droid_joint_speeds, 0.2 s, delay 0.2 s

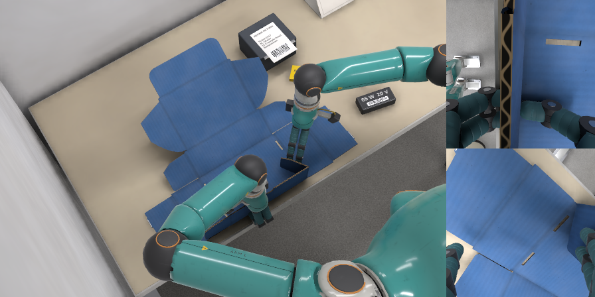R joints 88 29 -65 82 -103 89 118, 500 12 858, 1 7 -100, -67 74 5, 126, tips 0 -75 146, 12 74 147, -12 72 148. L joints 89 68 -91 117 -102 66 72, 414 212 799, 3 0 -100, 100 1 3, 0, tips 0 7 126, 12 -9 128, -12 -9 127. Torso joints 451. Base. Camera -159 493 2315, 44 -18 -88, -52 -85 -9

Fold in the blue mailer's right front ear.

[0.00, 0.00, 0.00, 0.02, 0.00, 0.00, 0.02, 0.00, 0.000, 0.000, 0.000, 0.000, 0.000, 0.000, 0.000, 0.000, 0.000, 0.00, 0.00, 0.00, 0.00, 0.00, 0.00, 0.00, 1.00, 0.000, 0.000, 0.000, 0.000, 0.000, 0.000, 0.000, 0.000, 0.000, 0.000, 0.000, 0.000, 0.00]
